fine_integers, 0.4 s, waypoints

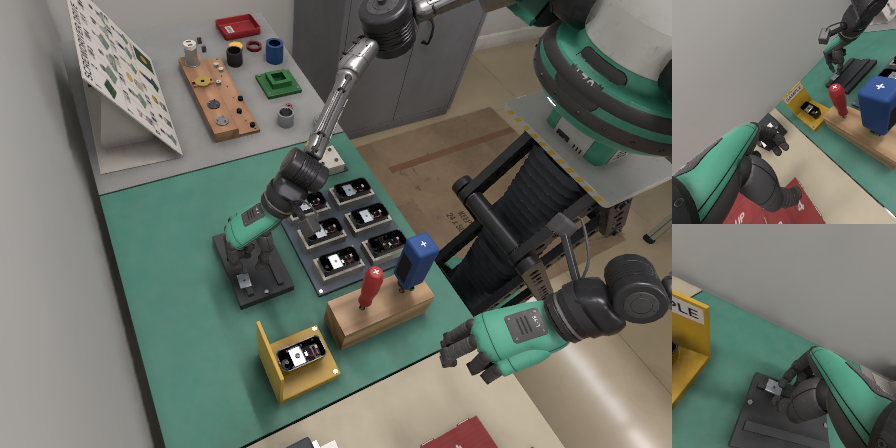R 648 -81 851, 2 15 -99, 99 -16 -1, 4, tips 15 33 125, 16 60 125, 6 44 74, -10 40 66, -21 39 60. L 439 248 998, -1 -3 -100, -97 26 0, 54, tips 15 -12 124, 23 -81 125, 6 -81 126, -10 -40 66, -21 -40 59. Base. Camera 775 337 1584, -35 -49 -80, -89 45 11
64775,-8138,85058,-23125,-19570,-1723,438,1491,3257,12458,1561,6024,12523,613,4365,7418,-983,4035,6616,-2144,3889,5960,43948,24757,99825,18943,-24762,217,5379,1507,-1223,12434,2349,-8093,12512,613,-8110,12553,-982,-3991,6609,-2097,-3952,5948,0,0,0

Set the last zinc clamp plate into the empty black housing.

66450,-7985,83761,-23229,-19520,-1808,441,1518,3251,12445,1547,6013,12521,608,4368,7430,-991,4061,6571,-2123,3896,5982,43909,24729,99833,18938,-24762,224,5388,1513,-1166,12433,2348,-8111,12514,610,-8114,12549,-984,-3992,6606,-2073,-3953,5963,9,-3,0
